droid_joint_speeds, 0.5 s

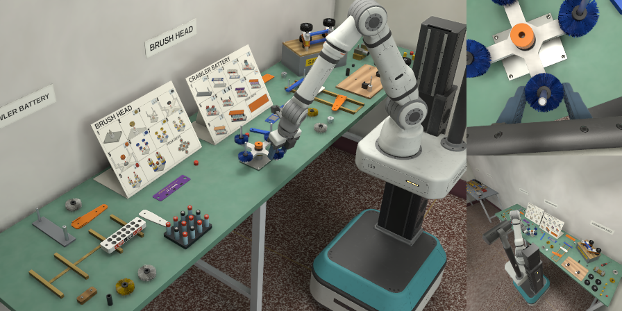R joints 37 24 127 -43 28 106, 363 -322 66, -9 -33 -94, -97 26 0, 51. Torso joints 416. Base. Camera 1761 606 1239, -63 -51 -58, -63 78 0

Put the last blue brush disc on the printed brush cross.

[0.00, 0.00, 0.00, -0.01, 0.00, 0.01, 0.44, 0.000, 0.000, 0.000, 0.000]
